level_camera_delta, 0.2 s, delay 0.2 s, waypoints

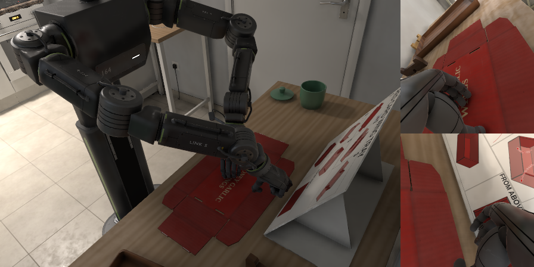R 123 655 559, -13 99 0, 99 13 1, 29, tips 13 11 91, 13 68 92, 5 36 62, -8 34 55, -18 33 50. L 18 668 677, 0 100 0, 26 0 96, 42, tips 13 -12 104, 18 -70 105, 3 -64 105, -10 -66 102, -23 -67 92. Base. Camera 682, -6 61 79, 99 10 0

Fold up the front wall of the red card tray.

R505521496500500500499t500500500i500500500m500500501r500500500l500500500 L501514502501500500473t501480497i500510499m500503500r500500500l500500500 B500500500
